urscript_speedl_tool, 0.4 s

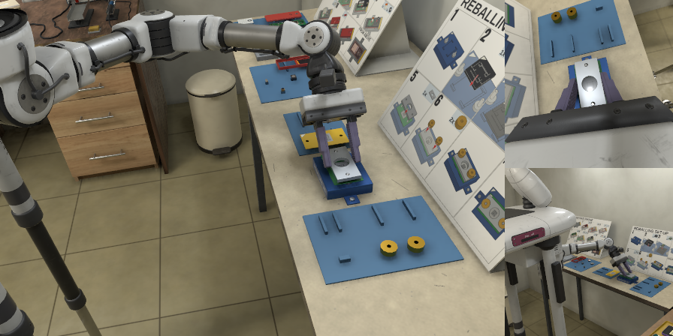R 116 527 687, 10 74 -67, -99 0 -15, 43. Base. Camera 574, -6 61 79, 100 9 0

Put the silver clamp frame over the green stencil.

speedl(in_tool([-0.007, 0.000, 0.009, 0.00, 0.00, 0.00]), a=5)
rq_move(120)
set_base([0.000, 0.000, 0.000])
